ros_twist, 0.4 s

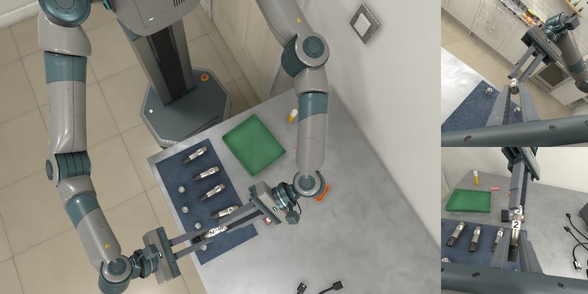R 722 -290 1049, 18 81 -56, 98 -18 6, 19. L 733 -222 1074, -14 -89 -44, -72 -22 66, 19. Camera 722 -232 1906, -22 15 -97, 57 82 0

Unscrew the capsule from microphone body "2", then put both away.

right_twist: {linear: {x: 0.000, y: 0.000, z: 0.000}, angular: {x: 0.00, y: 0.00, z: 0.00}}
right_gripper: {position: 0.000}
left_twist: {linear: {x: 0.000, y: 0.000, z: 0.000}, angular: {x: 0.00, y: 0.00, z: 0.00}}
left_gripper: {position: 0.030}
